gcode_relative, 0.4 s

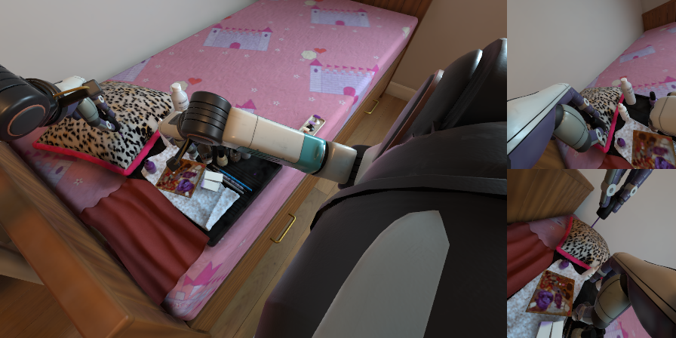R 495 -263 165, 15 -14 -98, 99 1 15, 27, tips 15 16 122, 15 79 123, 6 36 87, -8 31 79, -18 32 70. L 582 -172 280, 6 -27 -96, -88 45 -18, 15, tips 16 -29 122, 23 -60 122, 6 -58 122, -8 -29 64, -17 -31 56. Camera 116 -58 616, 36 -47 -81, -79 -61 0

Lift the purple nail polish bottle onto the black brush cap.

T1 G91 G1 X21.4 Y-0.1 Z-5.4 A15.4 B-0.1 C-4.9 S26.8
T2 G91 G1 X-14.9 Y14.0 Z1.9 A3.6 B1.4 C5.5 S0.3
